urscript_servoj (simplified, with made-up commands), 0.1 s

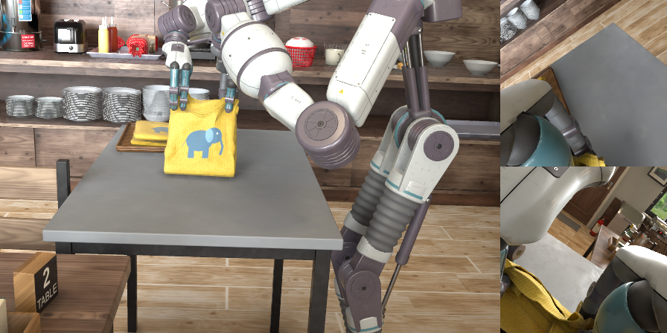R joints 73 45 -79 108 96 -46 -40, 563 7 173, 1 19 -98, 0 98 19, 2, tips 20 40 154, 29 63 155, 7 63 155. L joints 37 26 -40 127 57 -99 -25, 431 7 172, 0 17 -98, -1 98 17, 3, tips 18 -38 154, 29 -61 154, 4 -62 154. Torso joints 545. Base. Camera 474 1657 487, -6 -96 -28, -100 5 5
right: servoj([1.2788, 0.7767, -1.3787, 1.8858, 1.6723, -0.8097, -0.7025])
right: rq_move(250)
right: set_thumb([0.020, 0.040, 0.154])
right: set_index([0.029, 0.063, 0.155])
right: set_middle([0.007, 0.063, 0.155])
left: servoj([0.6513, 0.4565, -0.6919, 2.2175, 0.9900, -1.7267, -0.4421])
left: rq_move(248)
left: set_thumb([0.018, -0.038, 0.154])
left: set_index([0.029, -0.061, 0.154])
left: set_middle([0.004, -0.062, 0.154])
set_torso([0.545])
set_base([0.000, 0.000, 0.0000])

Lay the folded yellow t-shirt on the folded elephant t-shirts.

right: servoj([1.3292, 0.7706, -1.3679, 1.8944, 1.6834, -0.8667, -0.6622])
right: rq_move(255)
right: set_thumb([0.024, 0.070, 0.143])
right: set_index([0.029, 0.043, 0.146])
right: set_middle([0.007, 0.052, 0.150])
left: servoj([0.7035, 0.4561, -0.6798, 2.2306, 1.0459, -1.7406, -0.3888])
left: rq_move(255)
left: set_thumb([0.024, -0.069, 0.143])
left: set_index([0.029, -0.044, 0.147])
left: set_middle([0.006, -0.054, 0.150])
set_base([0.000, 0.000, -0.0002])
